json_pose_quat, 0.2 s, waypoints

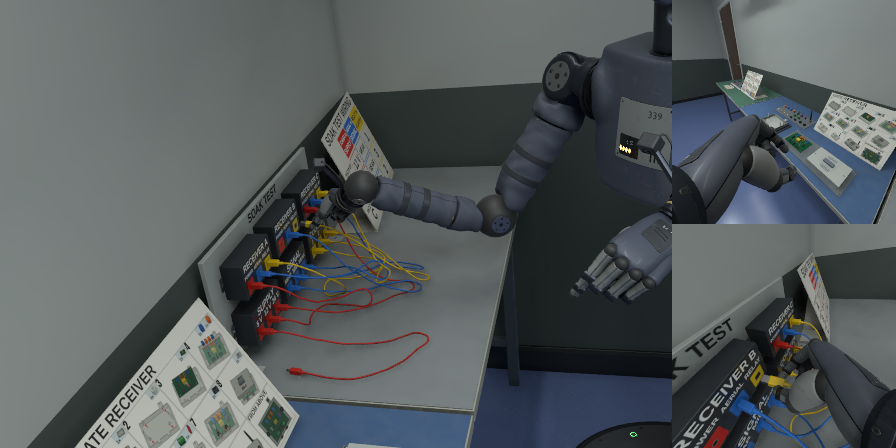R 546 -584 179, 54 -45 -71, -63 -77 0, 2, tips 15 34 124, 16 58 125, 7 45 63, -10 43 56, -22 42 51. L 534 277 384, 41 -52 -75, -89 -40 -21, 11, tips 15 -28 124, 15 -65 126, 6 -43 74, -10 -40 66, -22 -39 59. Base. Camera 1181 953 953, -37 -82 -43, -87 47 -15
{"right": {"position": [0.546, -0.584, 0.179], "rotation": [0.128, 0.871, -0.311, 0.358], "gripper": 0.002, "thumb": [0.015, 0.034, 0.124], "index": [0.016, 0.058, 0.125], "middle": [0.007, 0.045, 0.063], "ring": [-0.010, 0.043, 0.056], "little": [-0.022, 0.042, 0.051]}, "left": {"position": [0.534, 0.277, 0.384], "rotation": [0.103, 0.765, -0.537, 0.341], "gripper": 0.011, "thumb": [0.015, -0.028, 0.124], "index": [0.015, -0.065, 0.126], "middle": [0.006, -0.043, 0.074], "ring": [-0.010, -0.040, 0.066], "little": [-0.022, -0.039, 0.059]}, "base": [0.000, 0.000, 0.000]}

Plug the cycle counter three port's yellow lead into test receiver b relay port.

{"right": {"position": [0.536, -0.578, 0.185], "rotation": [0.098, 0.879, -0.279, 0.374], "gripper": 0.000, "thumb": [0.017, 0.056, 0.115], "index": [0.021, 0.036, 0.115], "ring": [-0.011, 0.042, 0.056]}, "left": {"position": [0.533, 0.277, 0.384], "index": [0.015, -0.064, 0.126]}}
